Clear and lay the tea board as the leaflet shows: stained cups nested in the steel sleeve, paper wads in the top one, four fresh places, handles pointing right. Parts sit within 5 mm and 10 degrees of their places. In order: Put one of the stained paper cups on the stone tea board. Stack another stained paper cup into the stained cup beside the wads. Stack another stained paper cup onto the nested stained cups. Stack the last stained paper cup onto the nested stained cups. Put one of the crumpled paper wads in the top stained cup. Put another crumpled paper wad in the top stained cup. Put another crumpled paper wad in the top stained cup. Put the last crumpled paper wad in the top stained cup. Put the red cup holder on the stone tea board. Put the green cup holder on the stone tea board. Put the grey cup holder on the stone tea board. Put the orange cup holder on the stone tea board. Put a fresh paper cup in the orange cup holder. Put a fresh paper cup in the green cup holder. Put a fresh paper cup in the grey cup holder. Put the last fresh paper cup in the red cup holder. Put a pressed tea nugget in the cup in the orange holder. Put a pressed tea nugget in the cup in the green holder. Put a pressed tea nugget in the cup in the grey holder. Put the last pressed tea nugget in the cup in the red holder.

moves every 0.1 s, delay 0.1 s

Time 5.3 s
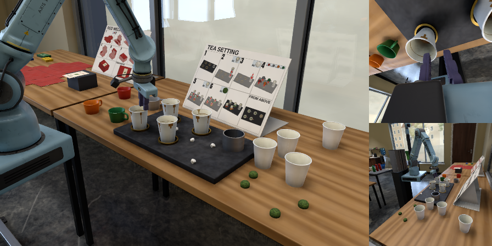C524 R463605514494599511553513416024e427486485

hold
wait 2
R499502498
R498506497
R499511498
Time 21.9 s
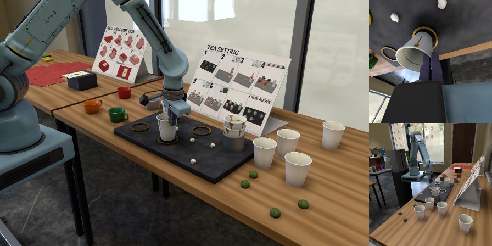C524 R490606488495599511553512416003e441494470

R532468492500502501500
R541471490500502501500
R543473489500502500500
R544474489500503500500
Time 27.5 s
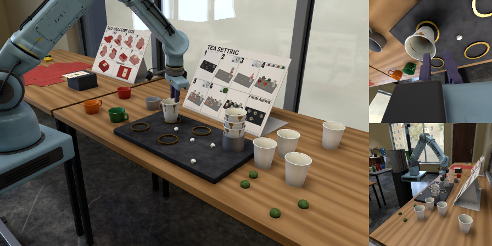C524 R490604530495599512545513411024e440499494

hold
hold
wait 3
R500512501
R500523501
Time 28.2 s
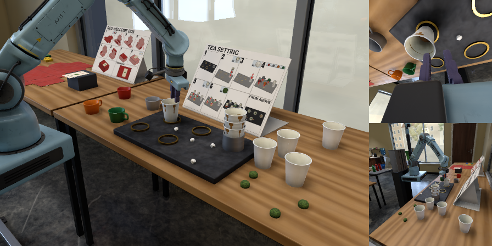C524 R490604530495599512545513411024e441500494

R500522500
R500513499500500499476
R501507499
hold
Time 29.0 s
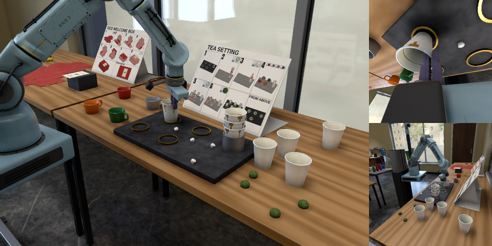C524 R490613530495599512545513411003e443503495

R502488498
R507476494
R516472483500499500500
R526474474500498501500
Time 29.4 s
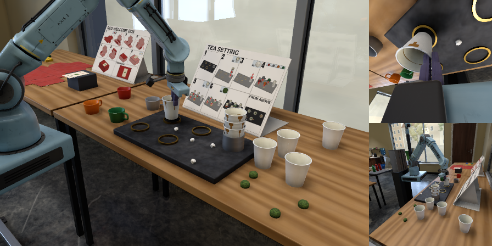C524 R492606528496599512545513412003e442500492

R531475469500498501500
R531476468500498500500
R531477468500498500500
R532477468500498500500
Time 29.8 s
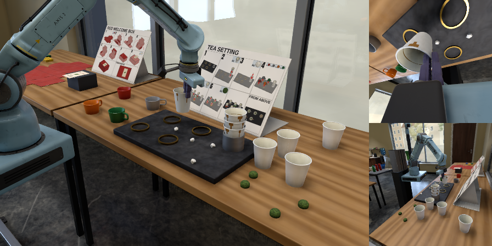C524 R505595514495599512548513413003e445500483

R531477468500498500500
R531477468500498500500
R531478469500498500500
R532478468500498500500
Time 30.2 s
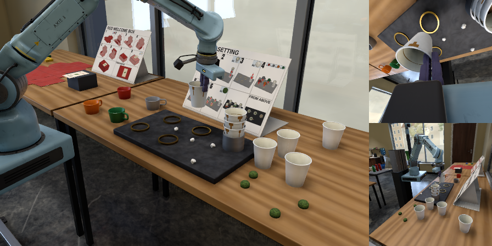C524 R519584500494599511550513415003e450504475

R532479467500498500500
R533482467500498500500
R533490467
R532498467500499500500
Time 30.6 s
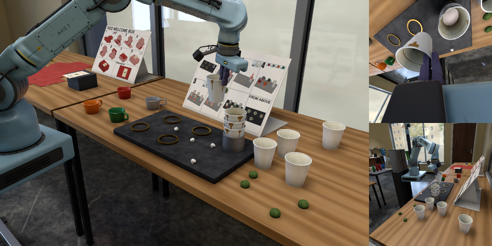C524 R534575485494599511553513416003e458514469

R526506474
R518512483
R509510491
hold
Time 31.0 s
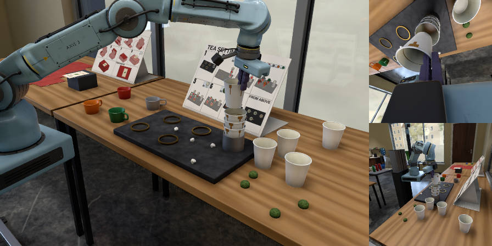C524 R543578475493599511553513416003e465527466

hold
hold
hold
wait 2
R501516500500498499500
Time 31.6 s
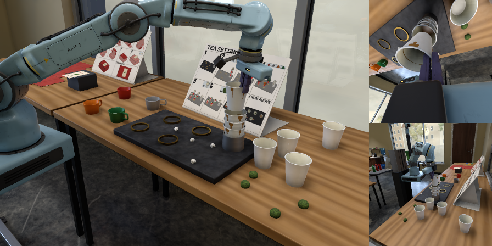C524 R543579475494599511553513416003e465527466

R502531500
R502534500501499500500
R500528500
R500519500
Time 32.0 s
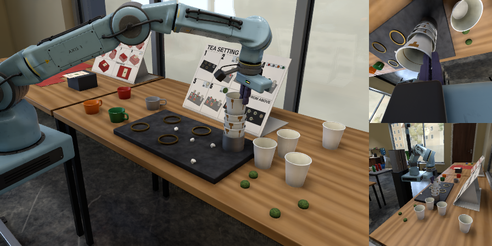C524 R544591475494599511555513418003e467530465

R500511500
R500505500
hold
hold
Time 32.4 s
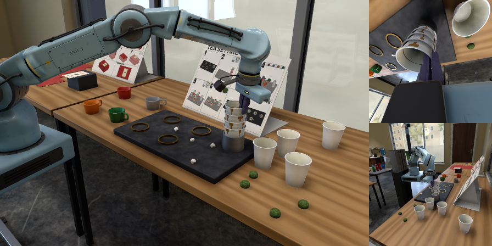C524 R544595475494599511555513418003e467530465

R500500500500500500510
R500500500500500500507
hold
hold
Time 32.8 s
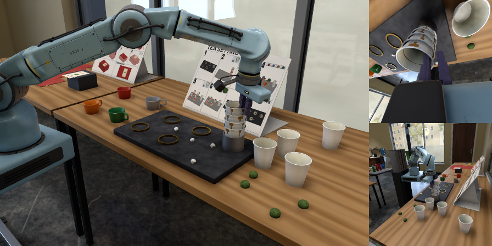C524 R544595475494599511555513418013e467530465

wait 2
R500488500
R498477499
R488479494498500499500
R478489490497500498500
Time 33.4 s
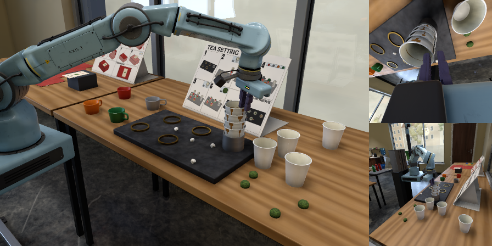C524 R543589474494599511555512418013e464525465

R471495488497500498517
R467504487497500498500
R464513486496500498500
R464521485496500498500
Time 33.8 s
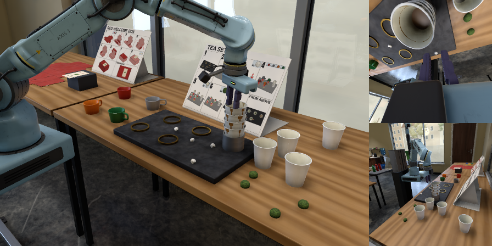C524 R530589469498600506556507417030e454507463

R466529486497500498500e486483492
R469534487497500499500
R471536488
R473538490498500499500
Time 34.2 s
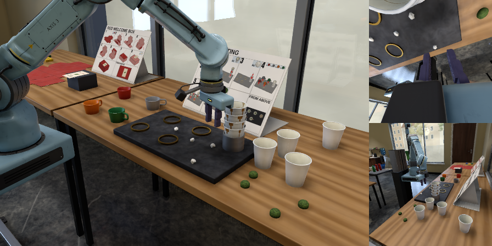C524 R515602463500600501556501417030e450503460

R475539490
R481532492
R487523495
R493512497
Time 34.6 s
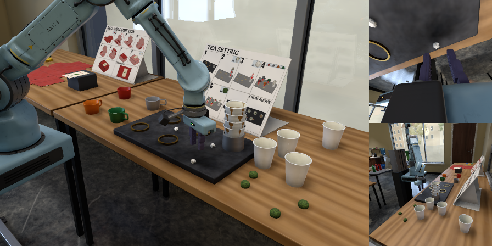C524 R506617459501600500556500417030e452505458

R498504499
hold
hold
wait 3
R500511500
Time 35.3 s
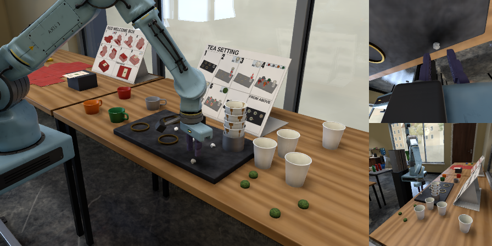C524 R505619459501600500556500417030e452506458

R501521499
R501520498
R501513498500500500479
R501506499
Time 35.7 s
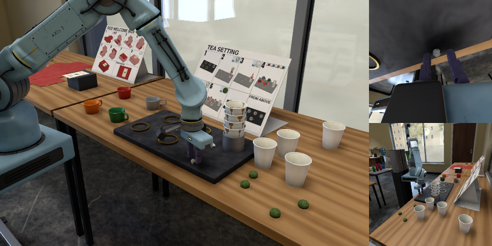C524 R505626458501600500556500417030e456511458

R501503499
hold
R500501500
hold
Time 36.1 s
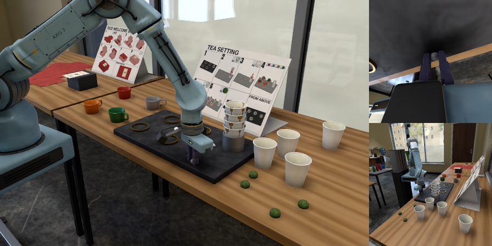C524 R505628458501600500556500417013e456511458

hold
R500488501
R501474502500500500496
R508464506
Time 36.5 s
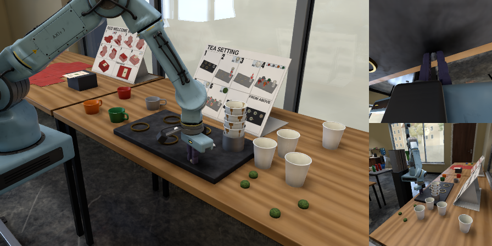C524 R506624458501600500556500417012e454508458

R517460512
R523460517
R525461518
R526463519
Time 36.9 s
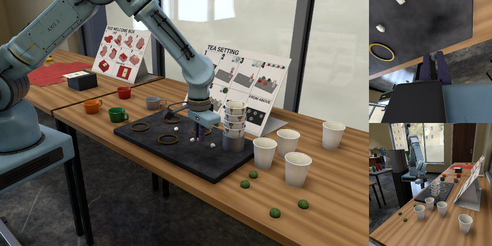C524 R513607464501600500556499417011e450503462

R526464519
R527465520
R529467521
R532474523
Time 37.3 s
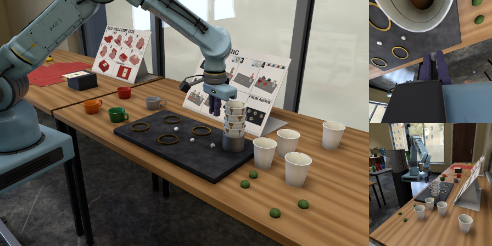C524 R525590472501600500556499417011e452505467

R533483524
R527498520
R519508514
R509508506
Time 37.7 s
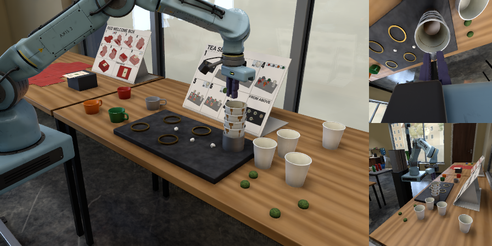C524 R537585482501600500556500417011e459516473

hold
R500500500
hold
hold
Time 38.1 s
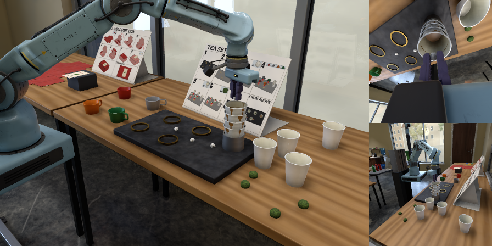C524 R539587483501600500556500417011e459517473

hold
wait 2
R500513500
R500526500
R501532500
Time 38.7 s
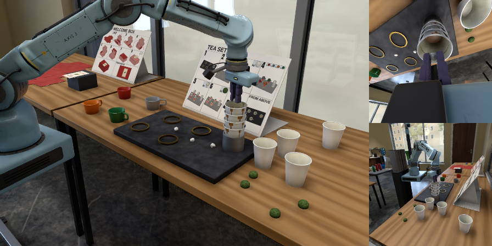C524 R539592483501600500556500417011e461519473

R500530500
R500526500
R500521500
R500514500
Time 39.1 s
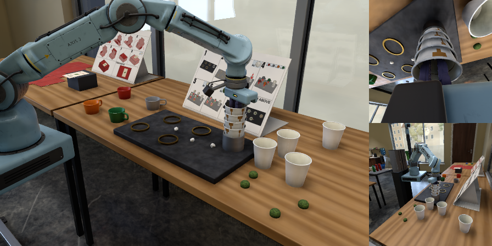C524 R539604483501600500556500417011e463523473

R500508500
hold
hold
hold
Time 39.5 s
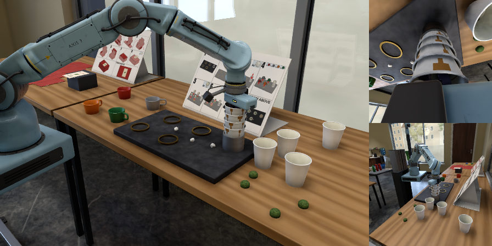C524 R539606483501600500556500417011e463524473

R500500500500500500510
R500500500500500500506
hold
hold
hold
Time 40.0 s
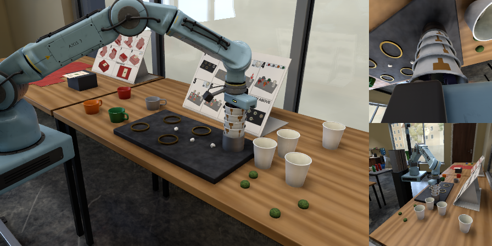C524 R539606483501600500556500417018e463524473

hold
hold
hold
hold
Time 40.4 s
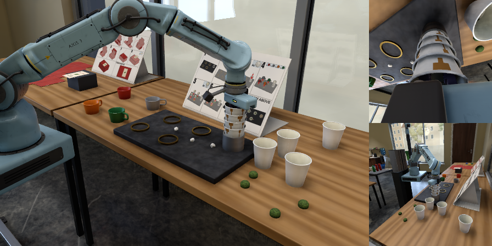C524 R539606483501600500556500417018e463524473

hold
R500487500
R500472500
R500462500
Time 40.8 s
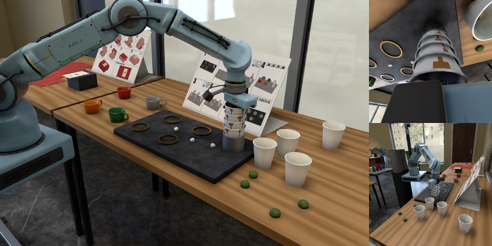C524 R539602483501600500556500417018e462522473

R499460500500499500500
R492458499502498497500
R484460499505496494512
R477475498507494491500
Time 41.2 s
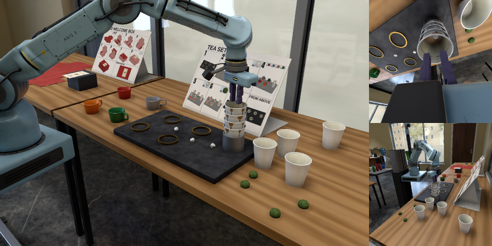C524 R536584483504600502558499418018e454509471

R473495498508493490500
R471506498508493490500
R473520498508494490500
R475536499508495491500
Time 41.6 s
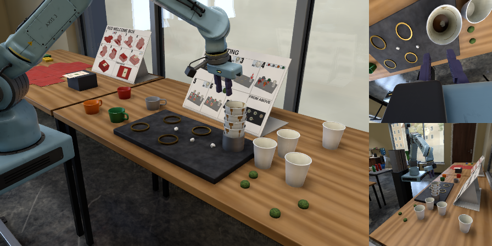C524 R525583482519597515566499425030e443495462

R481546499507495493500
R488548500506496494500
R497550502505497495500
R504549504504498496500
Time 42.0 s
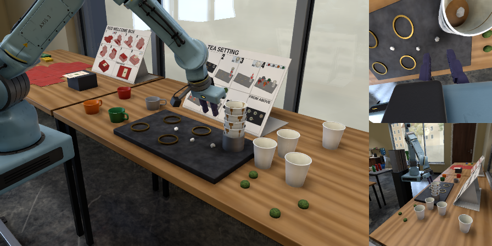C524 R518603482527593526571499429030e448501452

R508540504
R509527503
R506514502500499500500
hold
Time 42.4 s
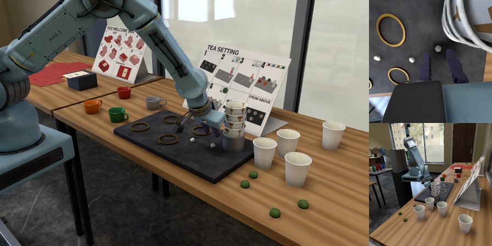C524 R521618483529591529572499430030e455511450

hold
hold
hold
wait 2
R501511499
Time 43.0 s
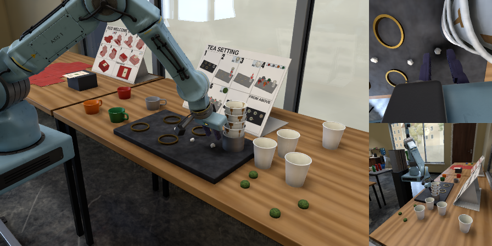C524 R521618483529591529572499431030e455511450

R501521499
R502520498
R501513498500501499479
R501507499
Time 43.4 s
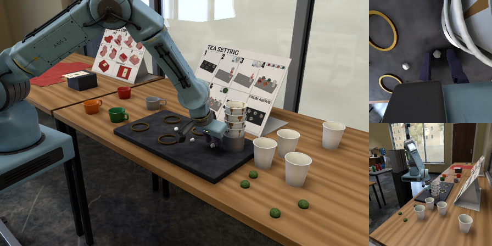C524 R522626483529591529572499431030e459516449

R501503500500500500500
hold
hold
hold
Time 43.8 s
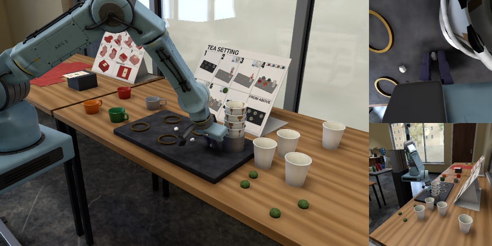C524 R522627483529591529572499430012e459517449

hold
R499485499500500500496
R499469499
R499456499
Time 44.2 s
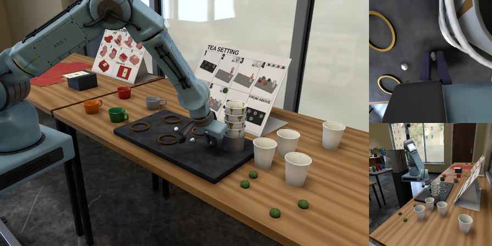C524 R522620482530591529572499430012e456512449

R500450499
R502447496499500501500
R505448492498500503500
R510451484496500505500
